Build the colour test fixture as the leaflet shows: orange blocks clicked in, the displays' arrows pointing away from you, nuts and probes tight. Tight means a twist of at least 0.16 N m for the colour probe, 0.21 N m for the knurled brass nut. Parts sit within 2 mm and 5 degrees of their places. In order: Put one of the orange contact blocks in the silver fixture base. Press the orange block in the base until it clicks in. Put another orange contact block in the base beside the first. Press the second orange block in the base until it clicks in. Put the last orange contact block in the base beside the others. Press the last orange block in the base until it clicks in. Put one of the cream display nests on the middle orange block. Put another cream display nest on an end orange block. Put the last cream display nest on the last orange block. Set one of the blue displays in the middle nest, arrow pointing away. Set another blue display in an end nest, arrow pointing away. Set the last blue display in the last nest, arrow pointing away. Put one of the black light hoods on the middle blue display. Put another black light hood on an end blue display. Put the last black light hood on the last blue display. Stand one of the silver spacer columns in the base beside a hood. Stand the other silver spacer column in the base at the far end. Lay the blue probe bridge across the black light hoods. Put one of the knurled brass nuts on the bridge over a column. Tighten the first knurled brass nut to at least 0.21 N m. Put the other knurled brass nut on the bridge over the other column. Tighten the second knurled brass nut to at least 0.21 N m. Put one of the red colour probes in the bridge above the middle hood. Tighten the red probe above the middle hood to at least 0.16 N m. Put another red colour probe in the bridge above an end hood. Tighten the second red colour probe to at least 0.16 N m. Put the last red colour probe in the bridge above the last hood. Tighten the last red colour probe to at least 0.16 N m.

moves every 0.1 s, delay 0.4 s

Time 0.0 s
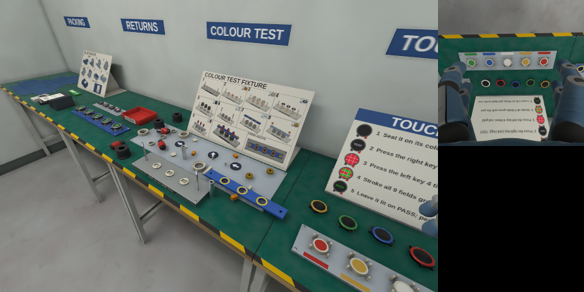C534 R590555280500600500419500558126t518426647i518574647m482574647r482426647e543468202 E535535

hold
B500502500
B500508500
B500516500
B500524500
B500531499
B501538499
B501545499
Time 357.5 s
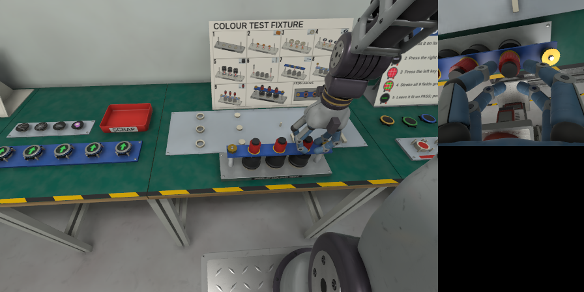C551 R567603338500600500599500515037t518473647i518526647m482520645r482480645e554466281 E496551

R504500508500441500500
R502501509500441500500
R500500509500441500500
R499500509500441500500
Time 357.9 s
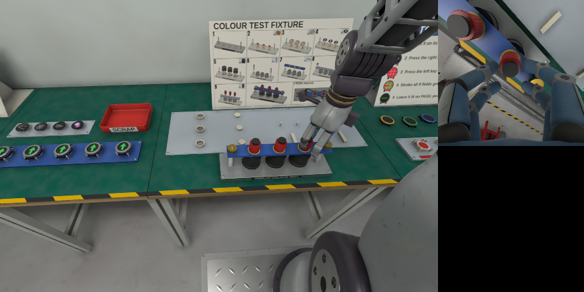C551 R571603340500600500550500587035t518475647i518526647m482524646r482475647e555466283 E496551

R496500508500441500500
R494500507500441500500
R493500506500440500500
R493500504500440500500
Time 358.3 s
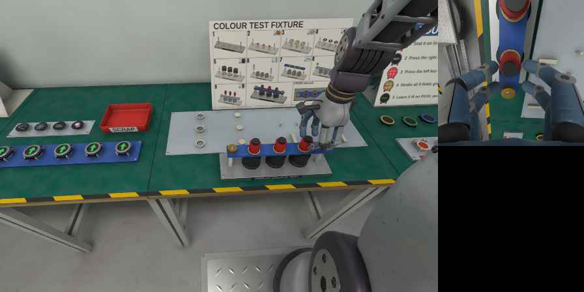C551 R571603344500600500464500593035t518475647i518526647m482525646r482475647e556467286 E496551

R492500502500441500500
R491500500500441500500
R491500498500441500500
R492500496500441500500t500502500i500497499m500499500r500502500
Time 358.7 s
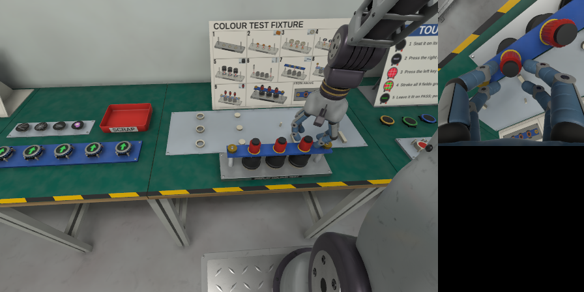C551 R568603347500600500405500530035t518475647i518526647m482525646r482475647e555468287 E496551

R493500495500441500500t500505500i500494499m500496500r500505500
R494500494500443500500t500505500i500494500r500505500
R496500496500463500500t500504500m500496500r500505500
R499500498500486500500t500502499i500497499r500503499
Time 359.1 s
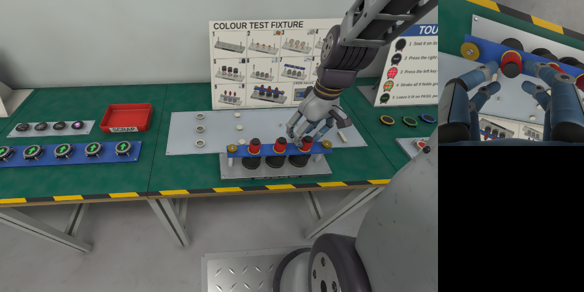C551 R565603346500600500411500455035t518475647i518526647m482525646r482475647e554467287 E496551

R500500500t500506498i500492497m500494498r500507498
Rt500509496i500486495m500489496r500511496
R500500501500503500500
R502500503500521500500t500511496i500485495m500492497r500508497
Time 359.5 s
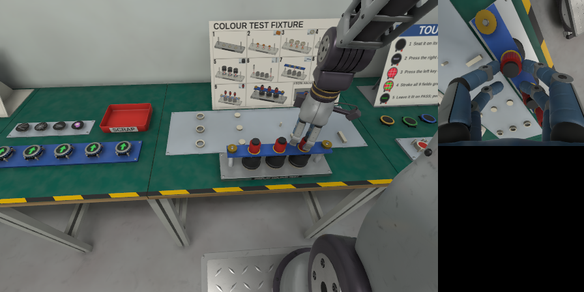C551 R563603344500600500458500409029t518478647i518523647m482521646r482480647e553467285 E496551

R504500505500543500500t500510497m500496499
R506499506500553500500
R507499505500555500500
R508500503500555500500
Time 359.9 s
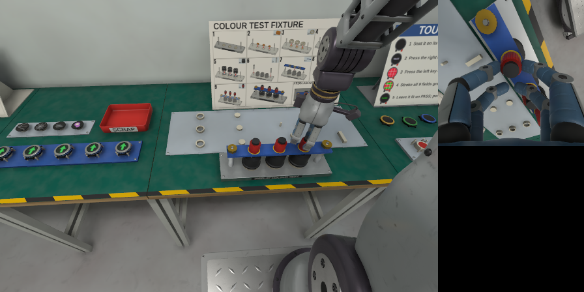C551 R563604344500600500453500411027t518479646i518522646m482511643r482490643e553467285 E496551

R508500502500555500500m500501500r500499500
R508499500500556500500i500486496m500501501r500499501
R508499498500556500500t500509498i500487496m500502501r500498501
R508500497500555500500
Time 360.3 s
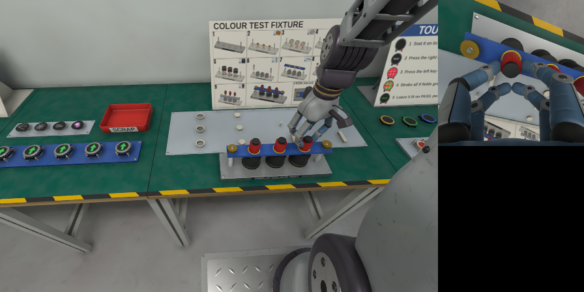C551 R565604346500600500404500470027t518480646i518522646m482508642r482493642e554468287 E496551

R507500495500555500500t500509497i500488496
R505500494500555499500t500507498i500490497m500503501r500497501
R504500493500556499500t500506498i500492498m500505502r500495502
R503500493500556500500t500505498i500493498r500495502
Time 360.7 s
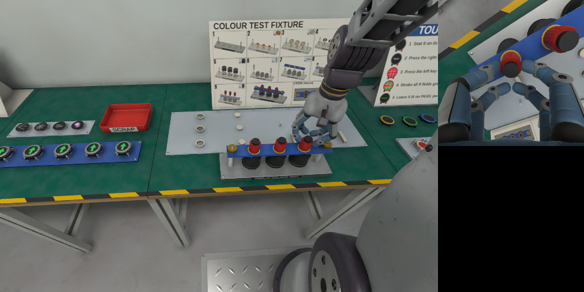C551 R569603346500600500414500551027t518479647i518522647m482510643r482492643e555468287 E496551

R501500492500555500500
R499500492501555500500t501507498i500491498m500500499r500501500
R497500492501556500500t501510497i500488496m500496498r500505498
R496500493500556500500t501511497i500487496m500494498r500506498
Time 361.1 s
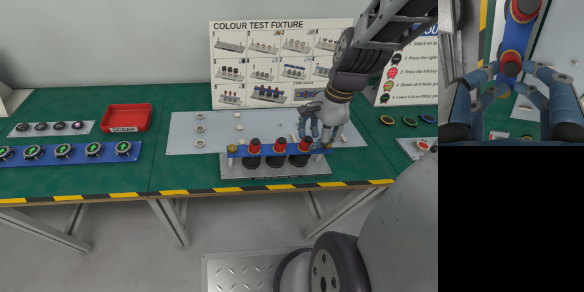C551 R571603343500600499491501600027t518479647i518521646m482514645r482487644e556467285 E496551

R494500494500555500500r500505498
R493500496500555500500i500488496m500498499r500502499
R492500498500556500500t500509497i500490497m500501500r500499500
R492500499500556500500t500508498i500492498m500504502r500496502
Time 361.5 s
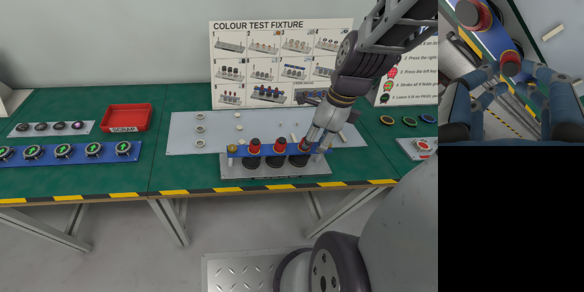C551 R570603340500600500560500580027t518478647i518521646m482513644r482489644e555466283 E496551

R492500501501555500500t500507498i500494498m500505502r500495502
R492500503501555500500t500506498m500505502r500495502
R493500504500556500500i500495499r500496501
R494500506500556500500
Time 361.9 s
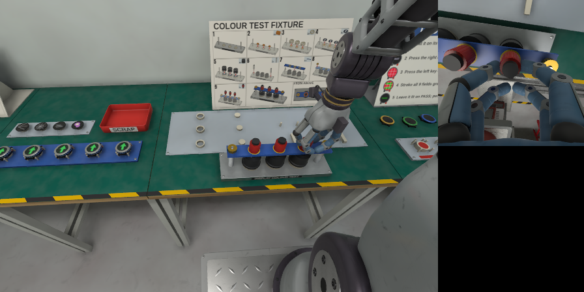C551 R567603338500600499600500510026t518478647i518521646m482510643r482492643e554466282 E496551

R495500507500555500500m500500499r500500499
R496500507500554500500t500502500i500498500m500499500r500501500
R498500507500547500500t500499500i500500499
R500500502500510500500m500501500r500500501
